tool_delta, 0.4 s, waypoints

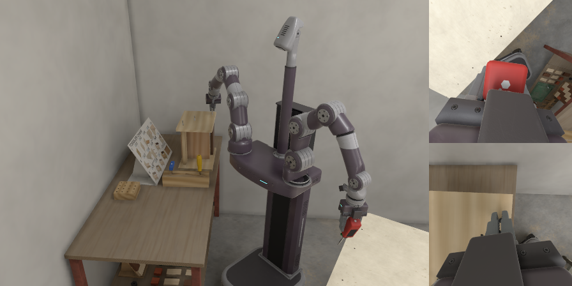R -16 806 2092, -8 87 48, 99 1 14, 8. L 540 920 1062, 0 100 0, -100 0 -1, 46. Base. Camera 1908, 0 45 89, 100 0 0

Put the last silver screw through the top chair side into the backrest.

R496500508500500500492 L500500499500501500490 B500500500
